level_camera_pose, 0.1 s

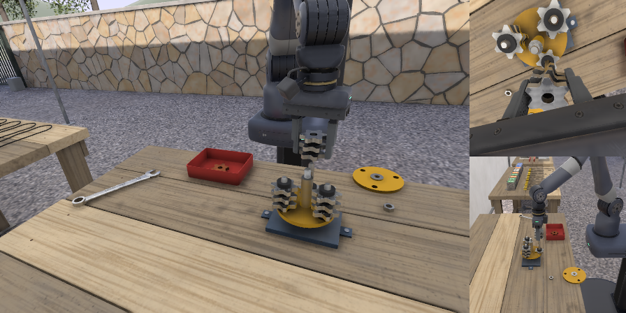R 137 236 468, 0 100 0, -86 0 52, 51. Base. Camera 1210, -3 46 89, 100 7 0
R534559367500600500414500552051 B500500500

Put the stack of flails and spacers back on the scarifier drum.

R534562367500600500414500552040
